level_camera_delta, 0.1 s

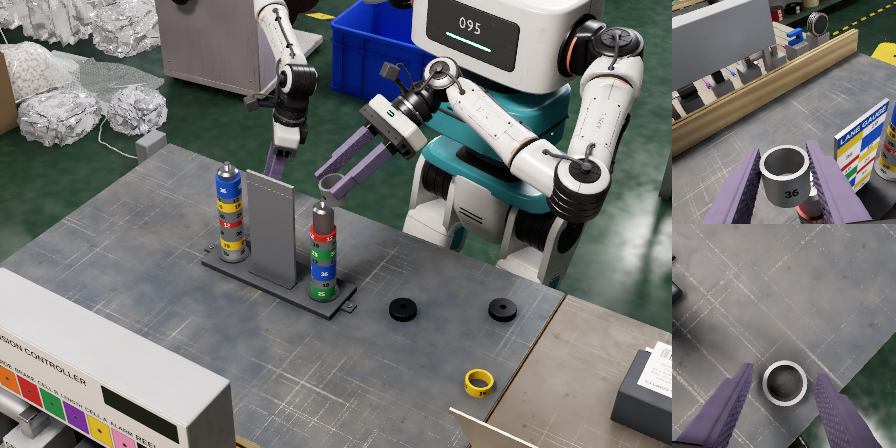R -134 1147 1606, -26 97 -2, -8 0 100, 63. L -2 909 1278, -73 55 -40, -45 4 89, 46. Base. Camera 1187, 0 62 79, 100 -1 0

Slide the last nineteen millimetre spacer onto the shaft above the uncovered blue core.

R500500501 L491502510496502512494
